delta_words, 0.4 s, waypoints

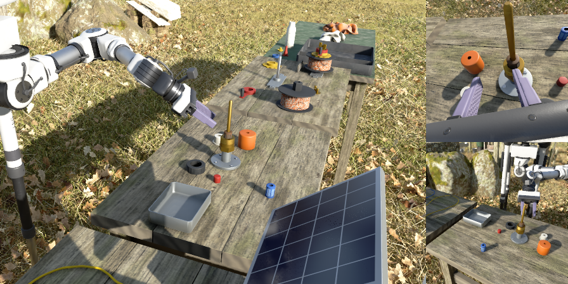R 23 486 1105, 81 58 3, 3 1 -100, 48. Camera 612, 3 45 89, 100 -6 0

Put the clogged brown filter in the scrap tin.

R right 43 down 17 near 31 cw 2 tipleft 1
